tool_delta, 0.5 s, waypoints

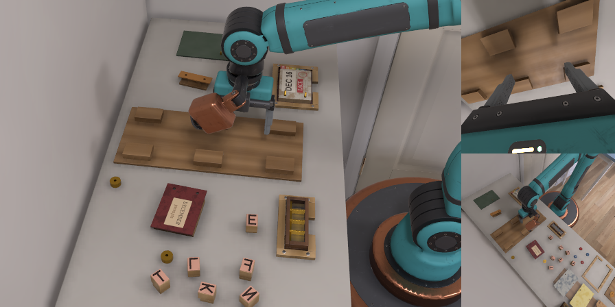R 44 831 857, 1 100 1, 99 0 -16, 95. Camera 906, 2 73 68, 100 -2 0

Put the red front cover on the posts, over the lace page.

R339411513501500507500
